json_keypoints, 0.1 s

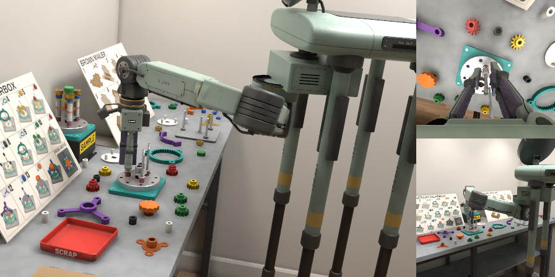R 620 68 74, 0 0 -100, 2 -100 0, 19. Base. Camera 694 1427 600, -19 -93 -31, -98 17 10
{"arm": {"points": [619.8, 67.8, 193.9, 619.9, 87.8, 73.9, 620.6, 48.6, 73.8]}, "base": [0.0, 0.0, 0.000]}

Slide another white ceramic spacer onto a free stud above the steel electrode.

{"arm": {"points": [619.9, 67.7, 203.9, 619.8, 92.2, 84.0, 620.7, 44.2, 83.8]}}
